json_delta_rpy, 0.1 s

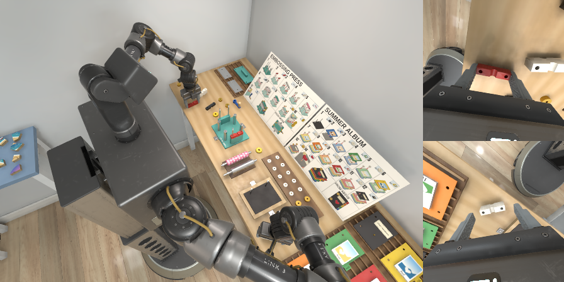R 317 -389 80, 0 0 -100, -66 75 0, 86. L 439 450 18, 0 0 -100, 100 -3 0, 69. Base. Camera 67 -413 1027, 27 47 -84, 84 -54 -4

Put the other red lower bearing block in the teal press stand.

{"left": {"position": {"x": 0.0, "y": 0.0, "z": 9.0}, "grip": 0.53}}
